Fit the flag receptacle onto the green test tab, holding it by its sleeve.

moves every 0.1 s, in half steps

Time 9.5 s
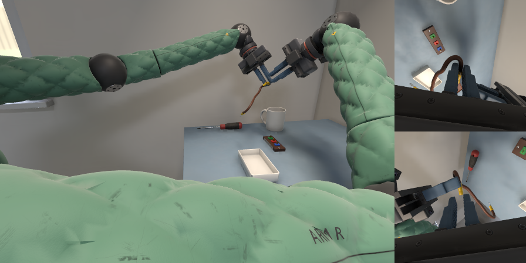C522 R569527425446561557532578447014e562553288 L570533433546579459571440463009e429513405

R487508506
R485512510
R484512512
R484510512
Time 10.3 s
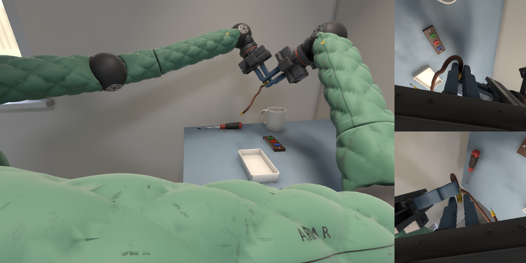C522 R565532429446561557532578447014e560555290 L570533432546579459571440463009e430513404

hold
R498494499501500498500
R498496499
hold
hold
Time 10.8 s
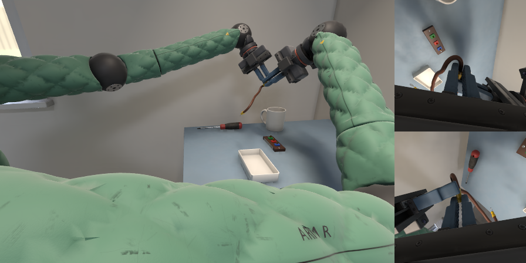C522 R565532429446562557532578446007e560555290 L570533433546579459571440463009e430513404

hold
hold
L493496496500500500510
hold
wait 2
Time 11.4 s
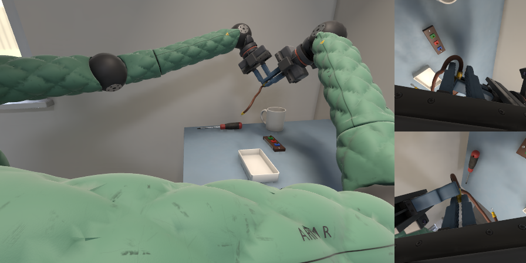C522 R565532429446562558532578446007e560555290 L570533432546579459571440463019e430513404

L491490499
L486482504
L481472510
R497498498498500499500 L472460516
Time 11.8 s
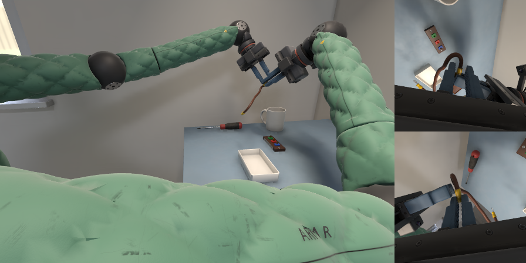C522 R565532429446562558532578446007e560555290 L568530435546579459571440463019e429512405

R498502499493504496500 L462452522
R500510500487510490500 L449450524
R502516501482514487500 L436454528e477500519
R504524500478516483500 L423456529
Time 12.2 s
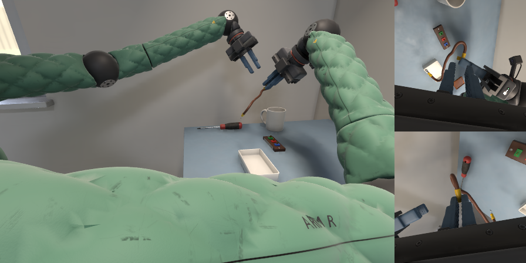C522 R566535429456572554533569436007e561552290 L557520441546579459571440463019e420511413

R504526500476518482500 L416458530
R505524499476518482500e497484526 L416460530
R505524499477518480500 L426466524
R505524499477520480500 L447474516
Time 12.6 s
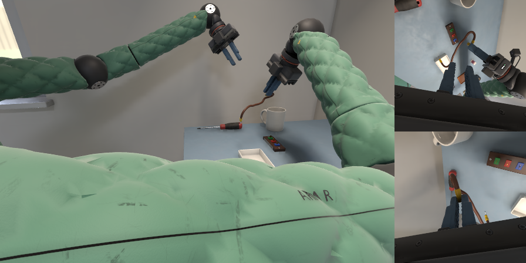C522 R568542429474586545532551420007e562548291 L541513447546579459571440463019e406513423

R507524500478522478500 L467482509
R507522500480520479500
R505522499480520479500
R505524499478522478500
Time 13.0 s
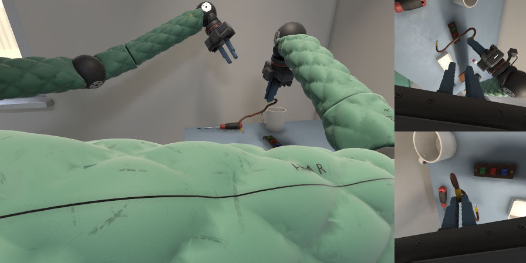C522 R570548429494594533524533409007e562544294 L538511448546579459571440463019e403513425

R505520499481522477500
R505520499482522476500 L494496499
R506520497483522477500
R505520499483520477500
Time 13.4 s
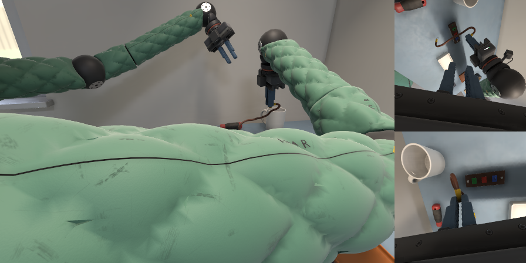C522 R572553429515597519513517402007e562540298 L538511448546579459571440463019e403513425

R505528499486518480500
R501538498492512486500
R499548497495506493500
R498554499e487532511
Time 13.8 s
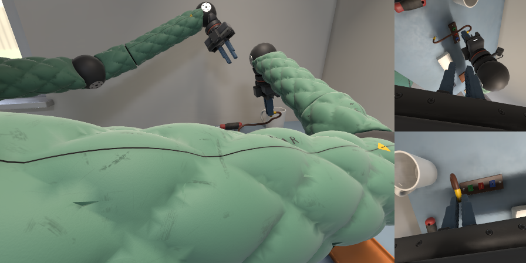C522 R573563429525596511506509401007e561541300 L538511448546579459571440463019e403513425

R497550501e486534508 L497496498
R497538498
R497518498
R497506498
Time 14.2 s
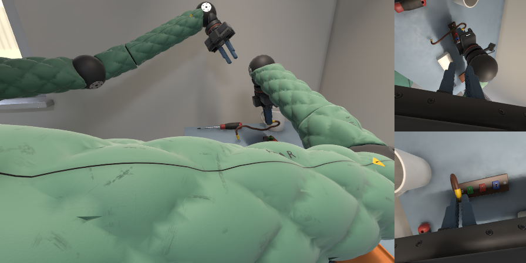C522 R572571429524596511506509401007e560546299 L538511448546579459571440463019e403513425

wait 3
L497496498
L495494497
L493492496
hold
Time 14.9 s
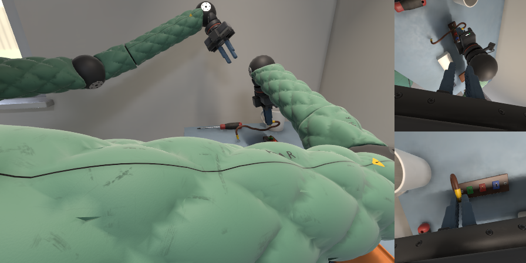C522 R572571429524596511506510401007e560546299 L538511448546579459571440463019e403513425

hold
R498500499
R500508500503500499500
R499516502
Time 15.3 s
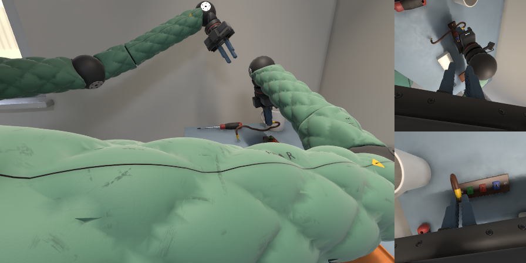C522 R573572429525596511506510401007e560546299 L538511448546579459571440463019e403513425

R497520501
R496520500
R498520499
R498516499502500501500
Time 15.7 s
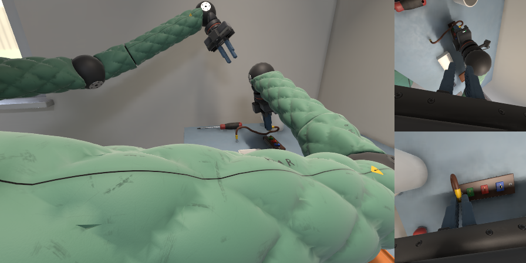C522 R573577429525596512506511401007e559548298 L538511448546579459571440463019e403513425

R498510496
R496504491
R498498487
R499496486
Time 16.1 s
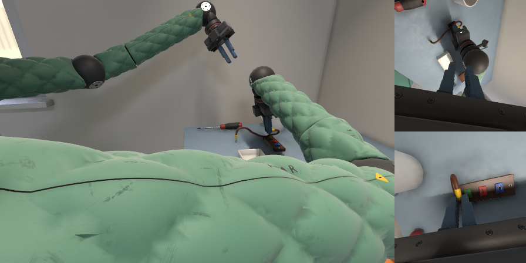C522 R573580428524596513506511401007e560549296 L538511448546579459571440463019e403513425

R498496483
R499496486
R499496490
hold
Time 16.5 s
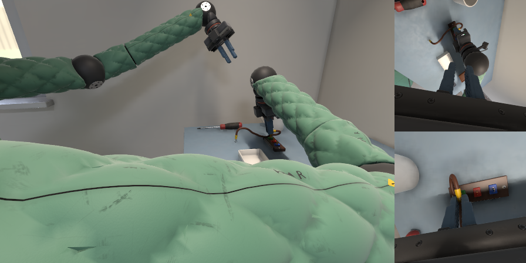C522 R573580425524596513506511401007e561550293 L538511448546579459571440463019e403513425

hold
hold
hold
R498498499
R498500499
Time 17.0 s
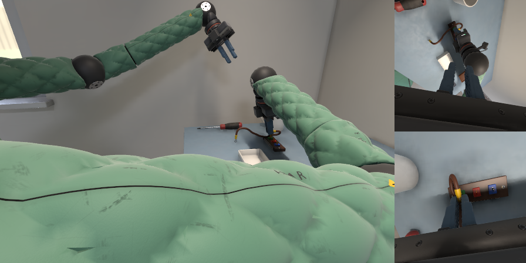C522 R573580425524596513506511401007e561550293 L538511448546579459571440463019e403513425

R498500499
R498502499
R498506499
R498506499
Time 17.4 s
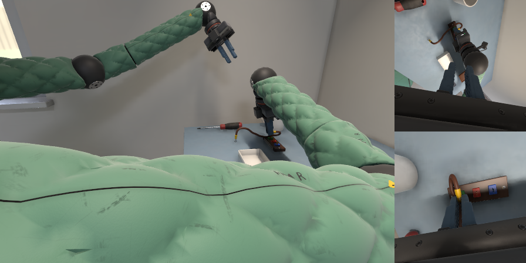C522 R573580425524596513506511401007e561550293 L538511448546579459571440463019e403513425

R498508499
hold
hold
hold
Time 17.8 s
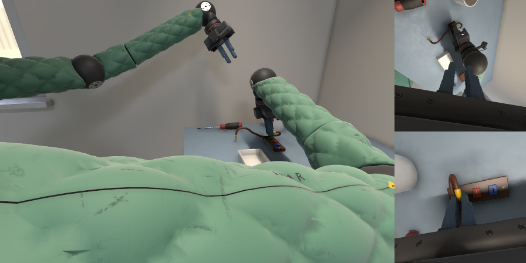C522 R573581425524596513506512401007e561550293 L538511448546579459571440463019e403513425

hold
R498506499
R498510499
R498512499
R498514499
R498516499
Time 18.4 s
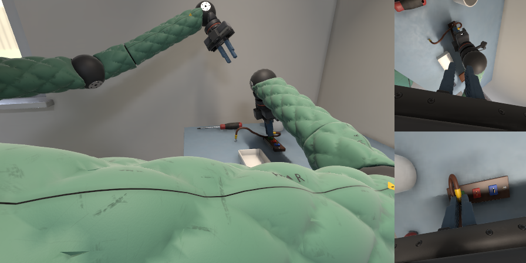C522 R573582425524596513506512401007e561551293 L538511448546579459571440463019e403513425

R497512498
hold
hold
R498510499
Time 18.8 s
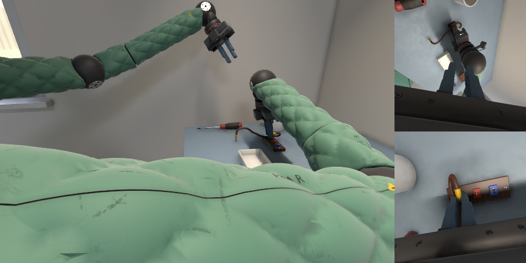C522 R573582425525596513506512401007e561551293 L538511448546579459571440463019e403513425

R498506499
R497502498
R497498498
R497496498
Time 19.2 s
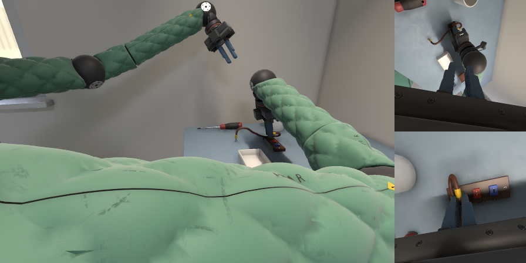C522 R573582425524596513506511401007e561551293 L538511448546579459571440463019e403513425

R497494498
hold
hold
R497494498500500500510
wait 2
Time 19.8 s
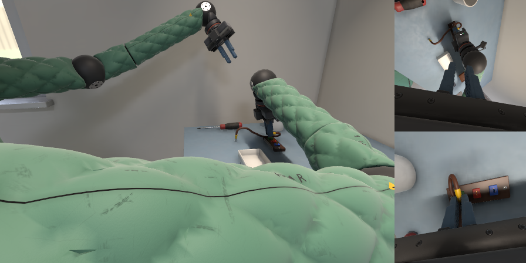C522 R573582425524596513506512401010e561550293 L538511448546579459571440463019e403513425

hold
hold
R497492501
R497484501499500497500
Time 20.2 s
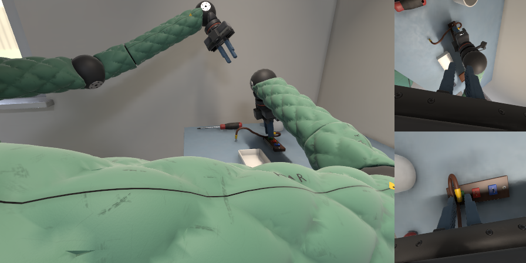C522 R573581425524596513506511401017e561550293 L538511448546579459571440463019e403513425

R496472500500500496500
R490462497500500493500e493498519
R480452495498502483500
R468448495497502473500
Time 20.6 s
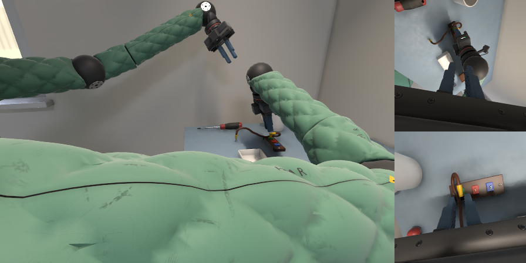C522 R571575425531594512507510401017e561548294 L538511448546579459571440463019e403514425

R464446495496504467500e498468527
R465448493495504469500e504448525
R472458493498502476500e503452523
R480468495498502483500e500464521
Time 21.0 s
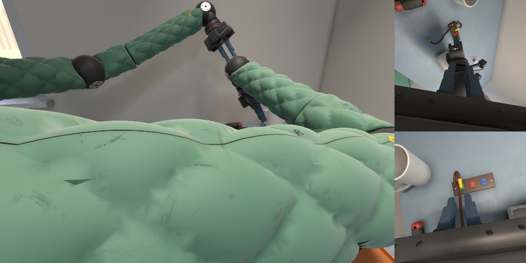C522 R564564424551586509506506400017e563538297 L538511448546579459571440463019e403513425

hold
R496492500499500497500
hold
hold
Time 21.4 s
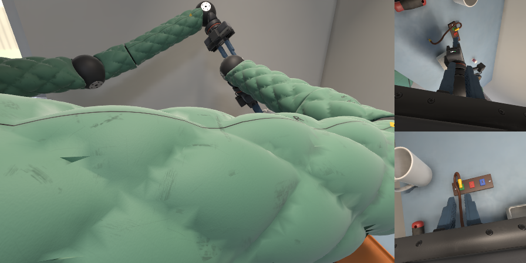C522 R563563423554584508506505400017e563535298 L538511448546579459571440463019e403513425

hold
hold
hold
R496496500
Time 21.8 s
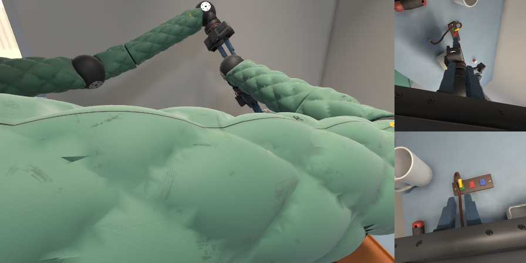C522 R563563423554584508506505400017e563535298 L538511448546579459571440463019e403513425

hold
hold
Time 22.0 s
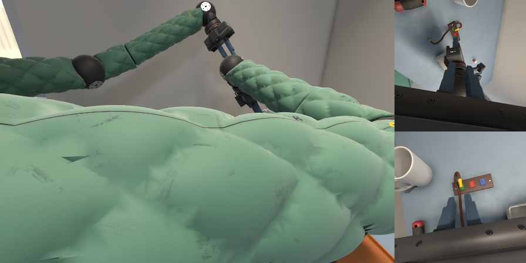C522 R563563423554584508506505400017e563535298 L538511448546579459571440463019e403513425

hold
hold
hold
hold
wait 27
done
